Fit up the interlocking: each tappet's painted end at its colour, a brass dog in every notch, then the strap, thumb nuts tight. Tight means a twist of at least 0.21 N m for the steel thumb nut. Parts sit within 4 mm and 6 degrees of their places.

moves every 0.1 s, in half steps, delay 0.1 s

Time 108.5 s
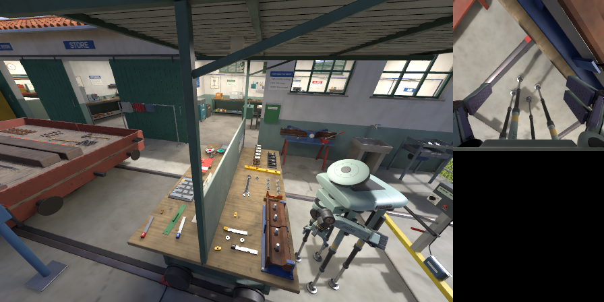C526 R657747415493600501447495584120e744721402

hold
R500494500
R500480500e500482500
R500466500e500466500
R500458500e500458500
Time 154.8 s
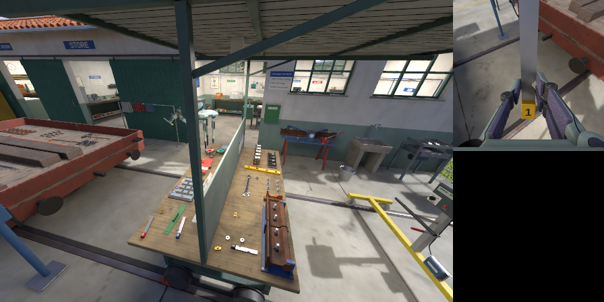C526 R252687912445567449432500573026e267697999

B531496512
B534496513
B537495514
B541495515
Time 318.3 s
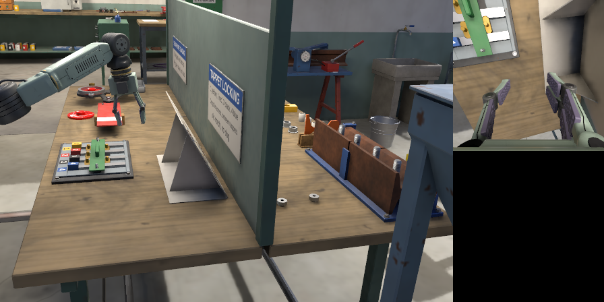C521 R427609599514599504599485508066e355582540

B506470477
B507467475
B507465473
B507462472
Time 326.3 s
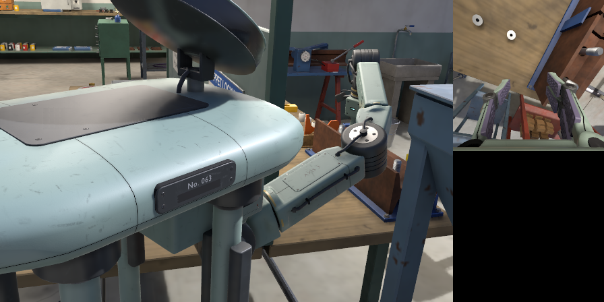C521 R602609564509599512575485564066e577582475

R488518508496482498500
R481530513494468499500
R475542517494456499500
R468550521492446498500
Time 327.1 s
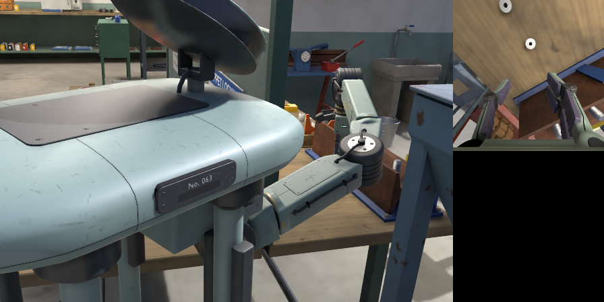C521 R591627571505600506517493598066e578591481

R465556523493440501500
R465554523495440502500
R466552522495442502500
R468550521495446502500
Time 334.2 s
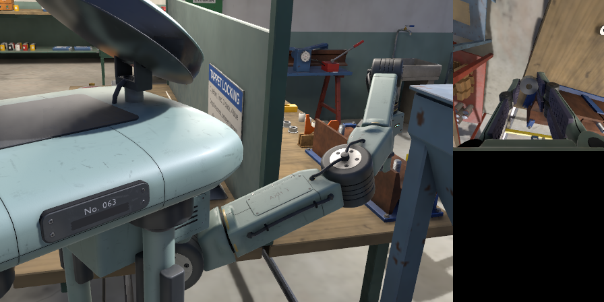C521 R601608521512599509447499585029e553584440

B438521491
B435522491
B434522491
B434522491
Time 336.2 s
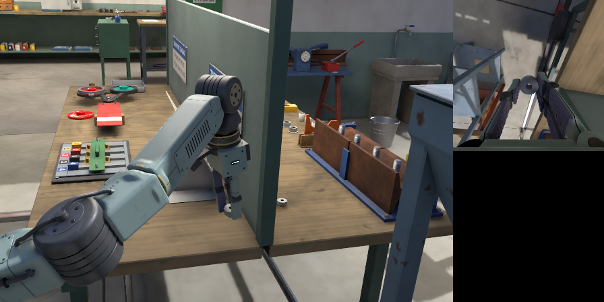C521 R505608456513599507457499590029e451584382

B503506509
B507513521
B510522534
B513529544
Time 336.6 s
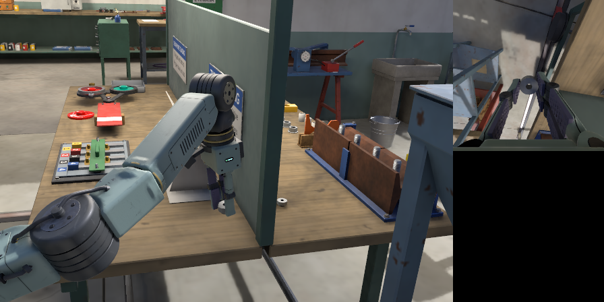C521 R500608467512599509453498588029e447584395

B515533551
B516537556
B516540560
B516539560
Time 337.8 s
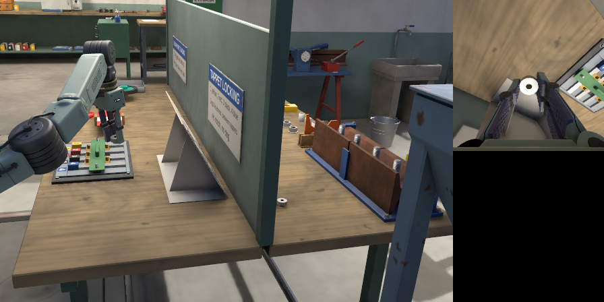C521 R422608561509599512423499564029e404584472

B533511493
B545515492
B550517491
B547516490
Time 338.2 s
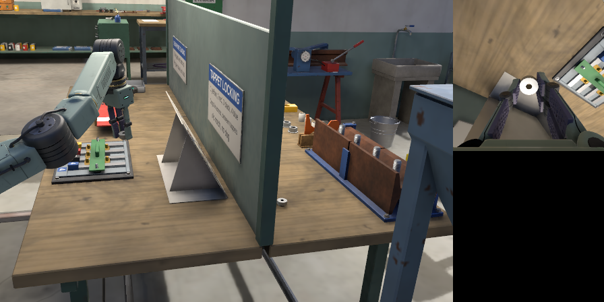C521 R429608574509599512424499566029e410584488

B536512492
B522507495
hold
hold
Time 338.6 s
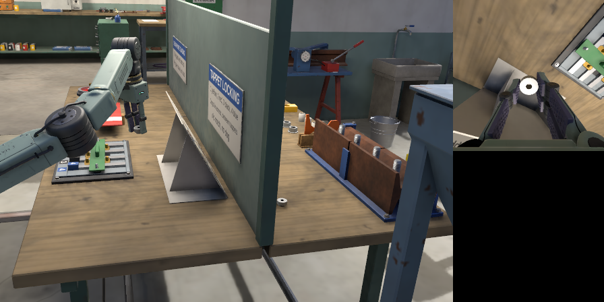C521 R436609587509599511426499567029e413584498

hold
hold
hold
hold
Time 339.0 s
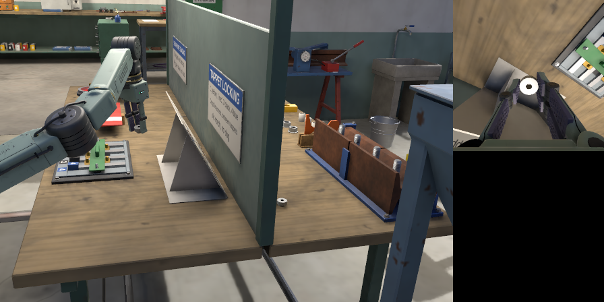C521 R435608585509599512426499567029e413584497

hold
R487510509500498500500
R472522522497494501500
R451536539495490502500
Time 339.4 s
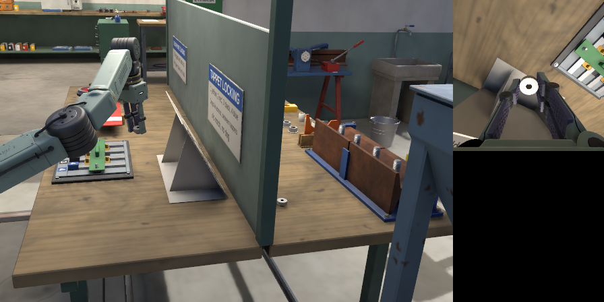C521 R432611588509599511424499565029e413585499

R434548551492486503500
R423556557492484503500
R418558559494482504500
R414558557494482504500
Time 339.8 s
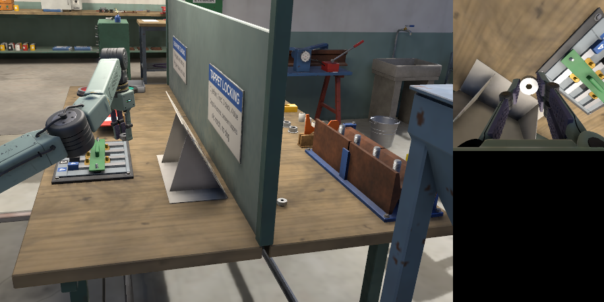C521 R416622600505600506417501556029e407590510

R414558557493484506500
R416558553493484506500
R418558548496484505500
R432560537497488503500
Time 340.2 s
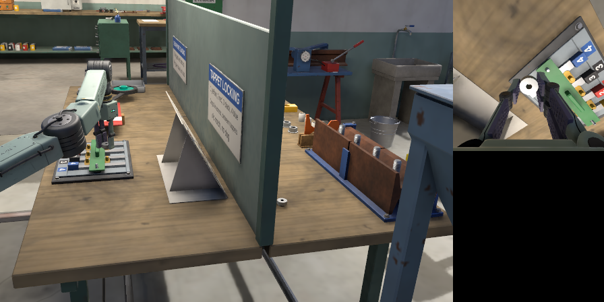C521 R398635611501600501411500546029e398596523

R452560526497490503500
R475552515
R490540507
R497520501
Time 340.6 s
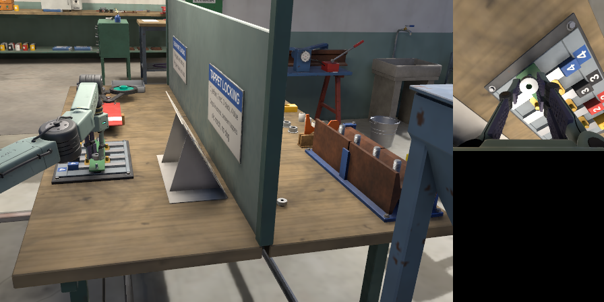C521 R391647615500600500409500542029e395602527

hold
hold
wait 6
R501502498
R499506497
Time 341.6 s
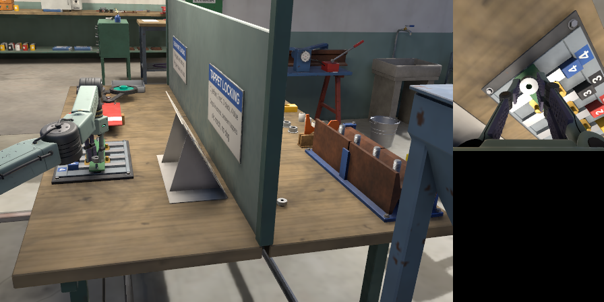C521 R391648615500600500409500542029e396602526

R500510500
R500510500
R500508500
R500508500
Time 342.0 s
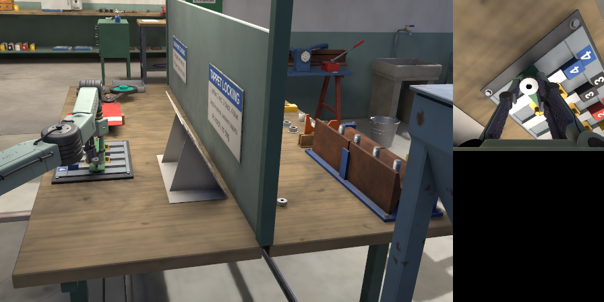C521 R391650615500600500409500542029e396603526

R500508500
R500506500
R500506500
hold
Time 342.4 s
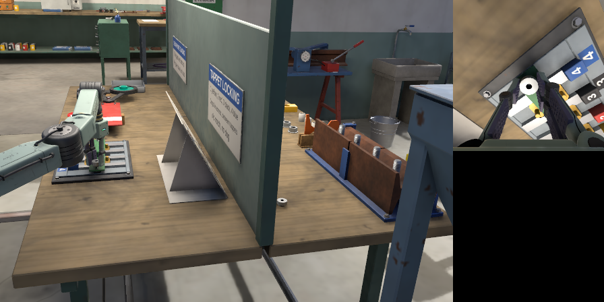C521 R391651615500600500409500542029e397604526

hold
hold
R501500498497526501506
R501500498497556501500
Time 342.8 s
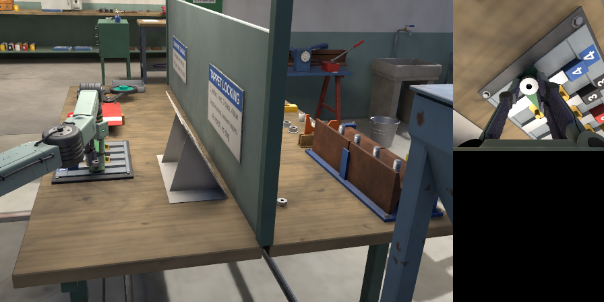C521 R391652615500600500410500544029e396604526

R499500497500582500500
R499500497500604500500
R499500497500616500500
R499500497500616500500
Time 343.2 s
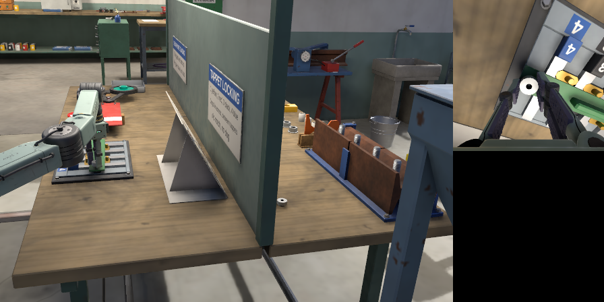C521 R391652615500600500456500590030e397604526

R499500497499616502500
R498500499499614502500
R498500499500614500500
R500500500500614500500e502504496
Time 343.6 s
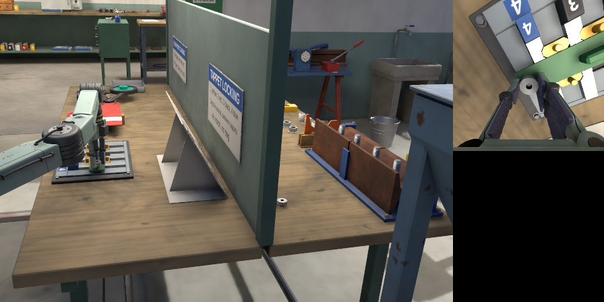C521 R391652615500600500541500591030e397603525

R500500500499614502500
R500500500499616502500
R500500500500616500500
R500500500500616500500
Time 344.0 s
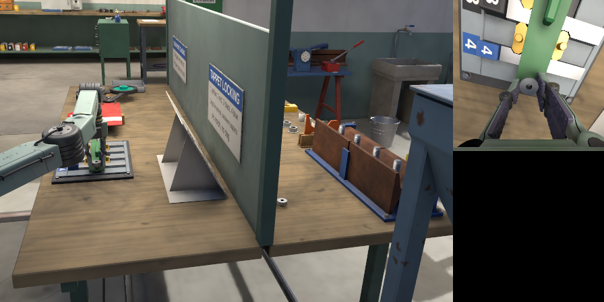C521 R390652615500600501596500529030e397603525

R500500500499616502500
R500500500499618502500
R500500500500614500500
R500500500500616500500
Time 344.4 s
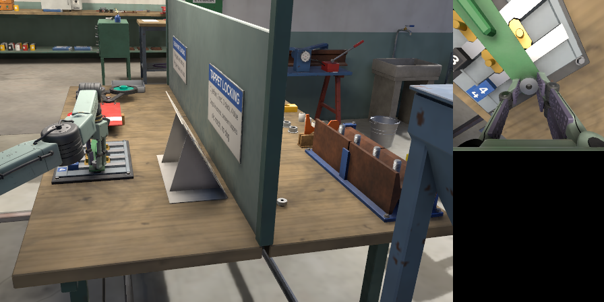C521 R390652615500600500583500445030e396602526

R500500500500616500500
R502500501500618500500
R503500499500616500500
R501500498500614500500
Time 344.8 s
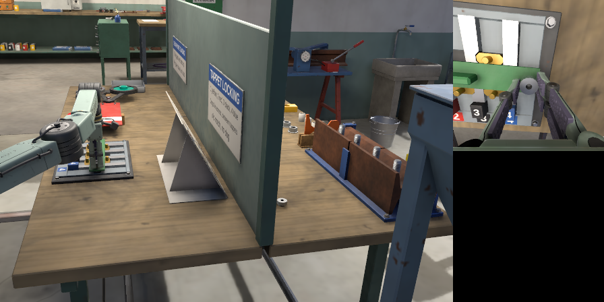C521 R391652615501600500512500401030e396601526

R501500498500616500500e501502498
R501500498500614500500
R501500498500594500500
R501500498500570500500
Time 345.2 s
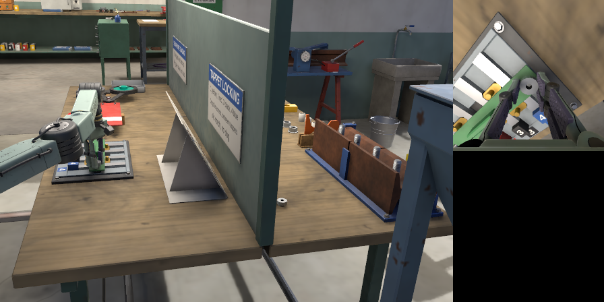C521 R391652615501600499434500425030e396601526

R501500498500538500500
hold
R501500498500502500500
hold
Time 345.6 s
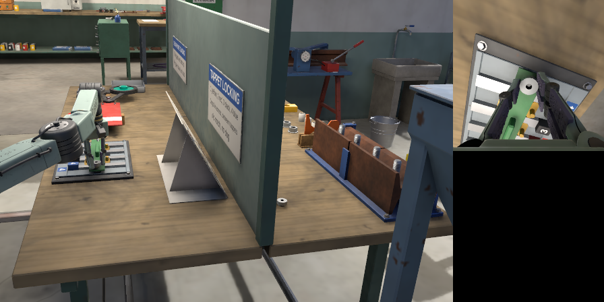C521 R391652615500600500418500443030e396601526

hold
R501500498500498500510
hold
hold
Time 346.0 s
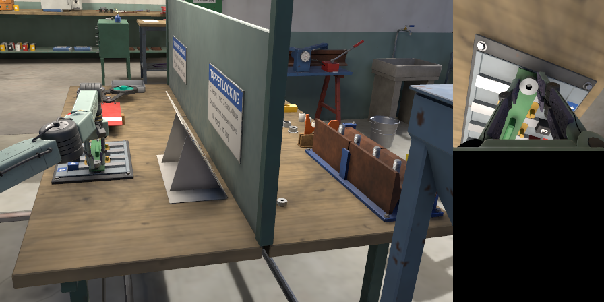C521 R391652615500600500418500443036e396601526

hold
R499500502500496500500
R500500500500474500500
R500500500500444500500
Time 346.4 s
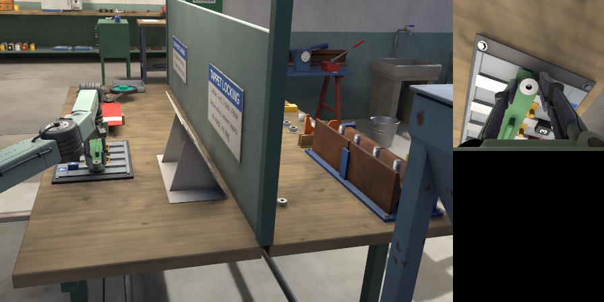C521 R391652615500600500423500436040e396601526

R500500500500414500500
R499500502500396500500
R499500502501388498500
R498500499501384498500
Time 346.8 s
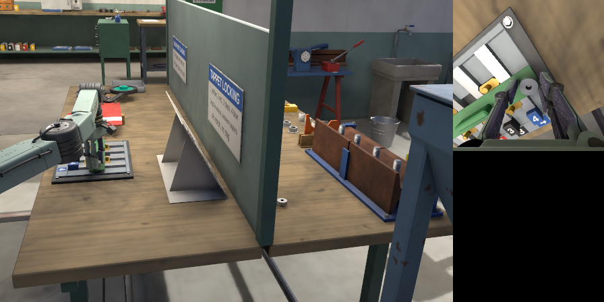C521 R391652615501600500486500401040e396602526

R498500499500384500500
R500500500500382500500
R500500500500384500500
R498500499500382500500
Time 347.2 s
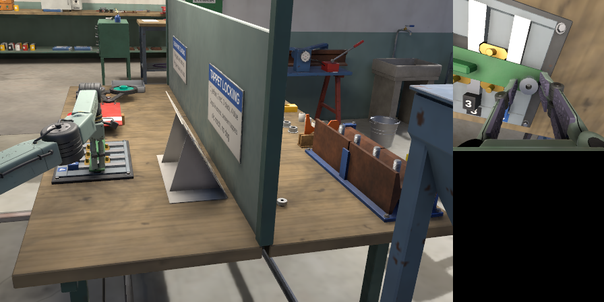C521 R390652615500600501567500426040e397602525

R498500499500382500500
R500500500500382500500
R501500498500384500500
R501500498501382498500
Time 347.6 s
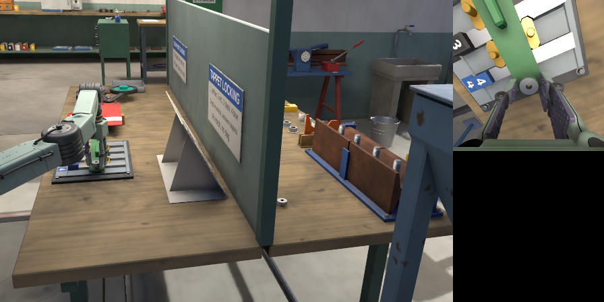C521 R390652615500600500600500505040e397603525

R501500498501382498500
R500500500500382500500
R500502500500382500500
R500500500500384500500
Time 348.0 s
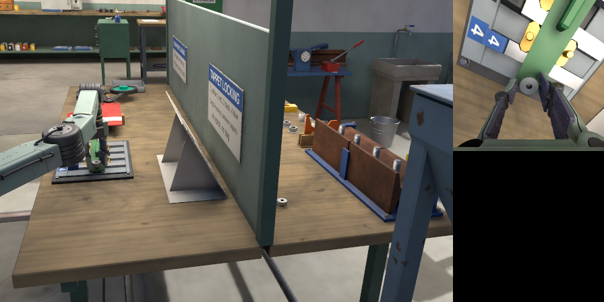C521 R390652615499600501559500581040e397604525

R501500498500382500500
R500500500500382500500
R502500501501382498500
R502498501501382498500
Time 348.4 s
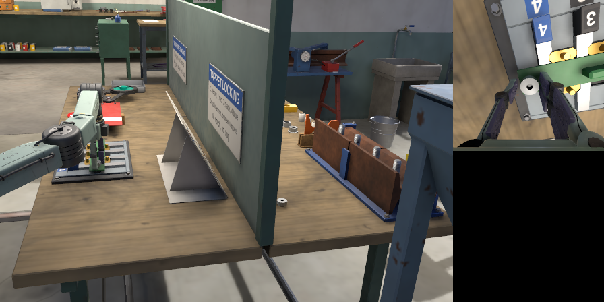C521 R391652615499600500475500597040e397604526

R500500500500382500500
R500500500500386500500
R500500500501406498500
R502500501501432498486
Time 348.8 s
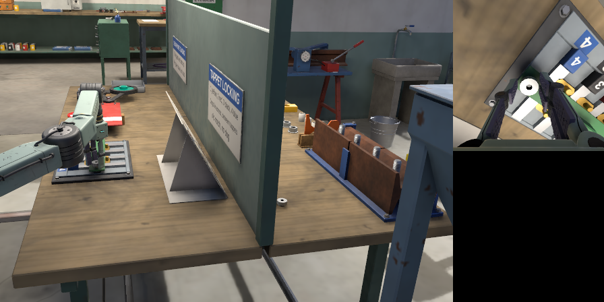C521 R391652615500600500412500548040e397604526

R502500501500462500500
R500500500
R498500499498498499500
hold
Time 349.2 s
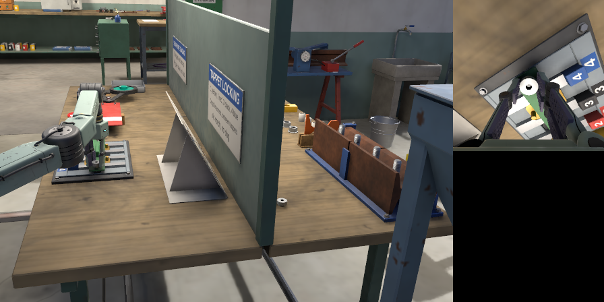C521 R391652615500600499405500532030e396604526

hold
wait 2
R501500498500528500500
R501500498500558500500
R501500498500588500500
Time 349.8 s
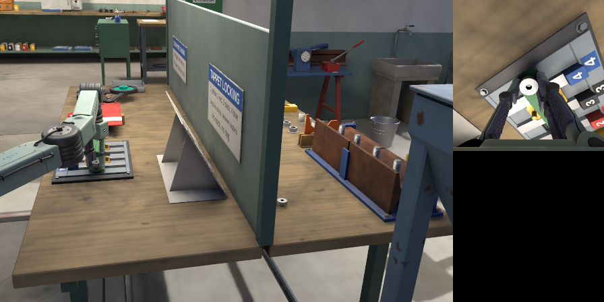C521 R391652615500600500410500544030e396604526

R501500498500608500500
R501500498500618500500e503506499
R501500498499618502500
R501500498499616502500
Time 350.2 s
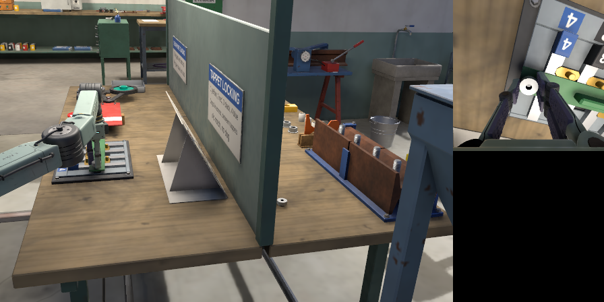C521 R390652615500600500469500595030e397605526

R501500498500618500500
R501500498500618500500
R501500498500622500500
R501500498500618500500
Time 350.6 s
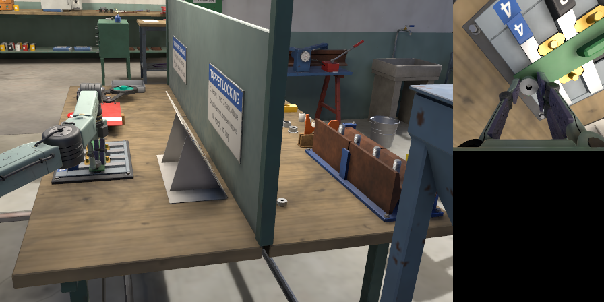C521 R390652615499600501553500585030e397604525

R501500498500618500500
R501500498499618502500
R501500498499618502500
R501500498497620501500
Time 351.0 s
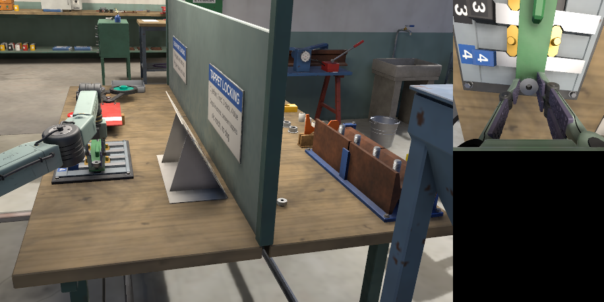C521 R390652615500600501599500512030e397603525

R500500500497618501500
R501500498500618500500
R501500498500616500500
R501500498499618502500
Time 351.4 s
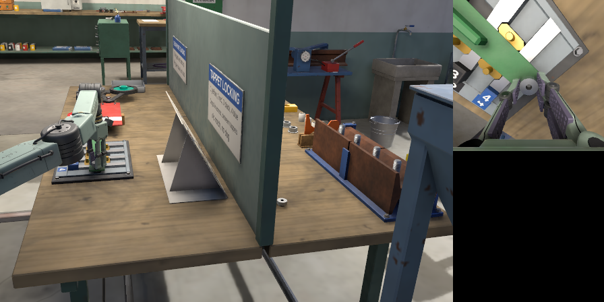C521 R391652615501600501573500431030e397602525

R501500498499620502500
R500500500500618500500
R500500500500620500500e499502502
R501500498500620500500
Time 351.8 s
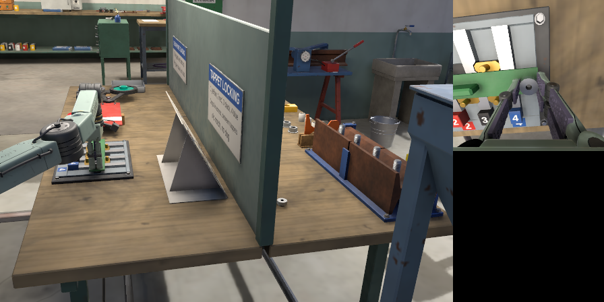C521 R391652615501600500492500400029e396602526

R501500498500614500500
R501500498500594500500
R500500500500570500500
R500500500500540500500
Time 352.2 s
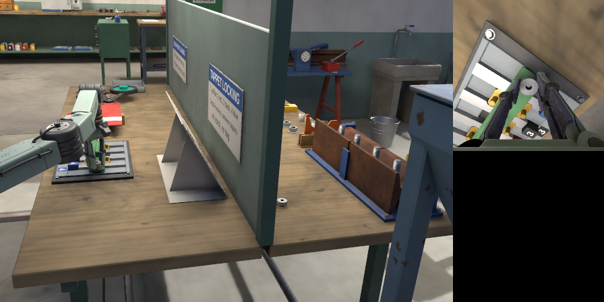C521 R391652615501600499425500434029e396601526

hold
R500500500500502500500
hold
R500500500500500500510
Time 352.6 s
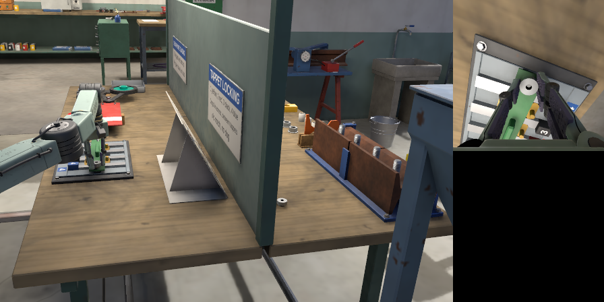C521 R391652615501600499418500443029e396601526

hold
hold
hold
R500500500500496500500
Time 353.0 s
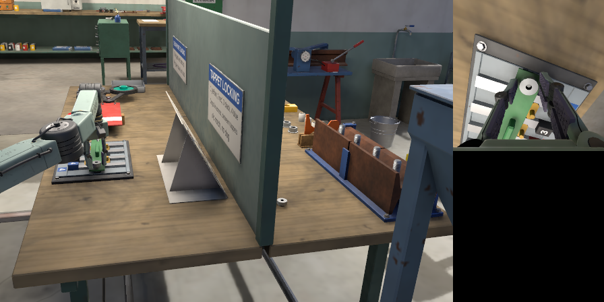C521 R391652615501600499418500443040e396601526

R500500500500472500500
R500500500500444500500
R500500500500418500500
R500500500500394500500
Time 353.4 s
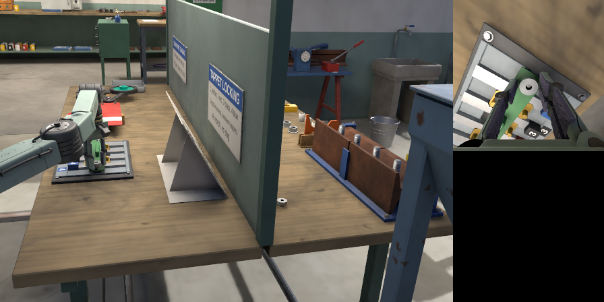C521 R391652615501600500446500416040e396602526

R497500501500386500500
R497500501500382500500
R500500500500382500500
R500500500500384500500
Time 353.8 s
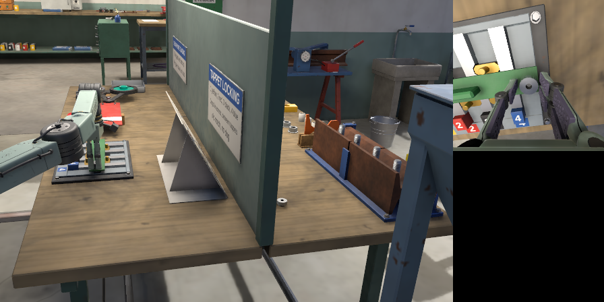C521 R390652615501600500529500404040e396602526

R500500500500382500500
R498500499500380500500
R499500497500382500500
R501500498500384500500
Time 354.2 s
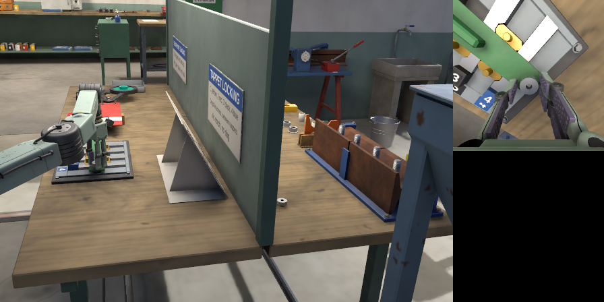C521 R390652615500600500593500463040e397603525

R500500500500384500500
R500500500500384500500
R500500500500382500500
R501500498500384500500
